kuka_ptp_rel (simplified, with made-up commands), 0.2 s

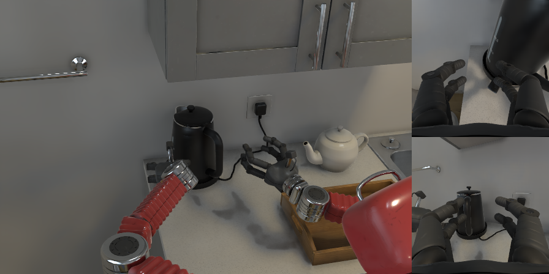R joints 73 18 -76 96 154 50 -3, 701 66 204, 91 37 17, 38 -93 0, 55, tips 18 -36 147, 18 35 146, -18 36 147, -18 -36 147. L joints 89 45 -87 81 39 -44 147, 800 304 93, 86 0 -50, 0 -100 0, 56, tips 18 36 147, 18 -36 147, -18 -36 147, -18 36 147. Torso joints 395. Camera -551 519 1094, 82 -20 -54, -22 -97 2

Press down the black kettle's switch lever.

R: GRIP(55.1)
L: PTP_REL {A1 -0.07, A2 -0.02, A3 0.01, A4 0.01, A5 -0.10, A6 0.01, A7 0.07}
L: GRIP(56.3)
